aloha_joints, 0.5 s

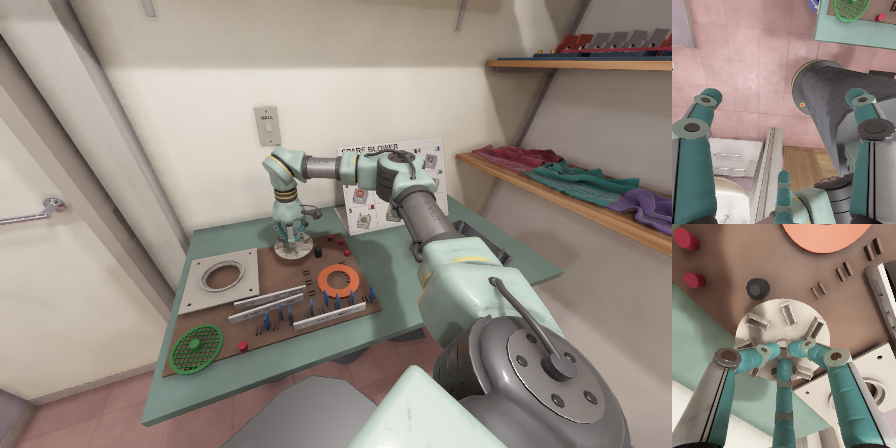R joints 97 44 -99 80 -117 104 94, 573 -312 81, 1 0 -100, 4 100 0, 12, tips 0 -14 145, 13 6 146, -12 7 145. L joints 131 54 -84 117 -108 147 -65, 319 267 346, 0 0 -100, 22 -98 0, 142, tips 0 82 147, 71 -41 147, -71 -41 147. Torso joints 328. Base. Head -42 36. Camera 92 -58 528, 60 -54 -59, -67 -74 0
[2.292, 0.950, -1.463, 2.036, -1.877, 2.567, -1.131, 1.00, 0.000, 0.082, 0.147, 0.071, -0.041, 0.147, -0.071, -0.041, 0.147, 1.694, 0.766, -1.730, 1.391, -2.049, 1.822, 1.649, 0.09, 0.000, -0.014, 0.145, 0.013, 0.006, 0.146, -0.012, 0.007, 0.145, 0.328, 0.000, 0.000, 0.000, -0.731, 0.628]

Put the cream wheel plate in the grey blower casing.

[2.292, 0.950, -1.464, 2.034, -1.878, 2.566, -1.133, 1.00, 0.000, 0.082, 0.147, 0.071, -0.041, 0.147, -0.071, -0.041, 0.147, 1.827, 1.097, -1.754, 1.666, -2.087, 1.950, 1.715, 0.07, 0.000, 0.006, 0.133, -0.015, -0.008, 0.124, 0.015, -0.008, 0.124, 0.328, 0.000, 0.000, 0.001, -0.731, 0.628]
